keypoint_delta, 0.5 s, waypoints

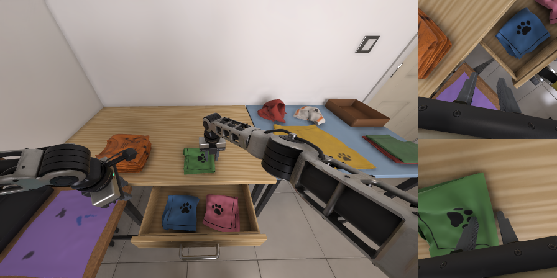R 13 514 434, -1 100 0, 100 1 9, 35. L -259 406 214, 0 96 27, 52 23 -82, 36. Base. Head 0 42. Camera 1329, 0 67 74, 100 0 0

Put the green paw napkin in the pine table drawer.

R496500500510500501490500499 L500500500 B500500500 E500500
